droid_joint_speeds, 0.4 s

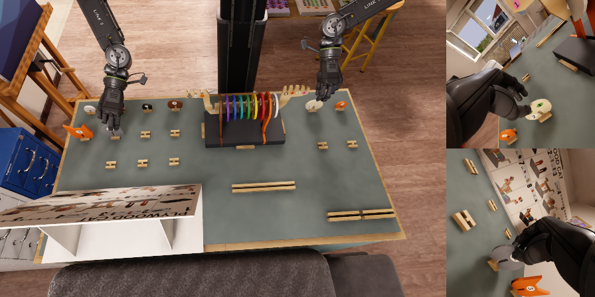R joints 41 63 -84 87 -22 -35 85, 534 -408 75, 34 -36 -87, 94 21 28, 3, tips 12 32 105, 20 46 106, 5 47 106, -8 34 55, -18 33 49. L joints 45 65 -101 122 -14 -63 106, 398 248 87, 18 2 -98, -98 -9 -19, 16, tips 13 -25 105, 20 -53 106, 5 -53 106, -8 -34 55, -19 -34 49. Torso joints 910. Base. Camera 931 -64 710, -46 0 -89, -3 100 1

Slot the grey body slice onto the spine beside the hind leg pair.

[0.05, 0.08, -0.01, 0.12, 0.08, -0.03, -0.10, 1.00, 0.003, 0.012, -0.005, -0.002, -0.008, -0.001, 0.000, -0.006, -0.003, 0.000, 0.000, -0.005, 0.003, 0.000, -0.005, 0.00, 0.00, 0.00, 0.00, 0.00, 0.00, 0.00, 0.81, 0.000, 0.000, 0.000, 0.000, 0.000, 0.000, 0.000, 0.000, 0.000, 0.000, 0.000, 0.000, 0.000, 0.000, 0.000, 0.000, 0.000, 0.000, 0.000]
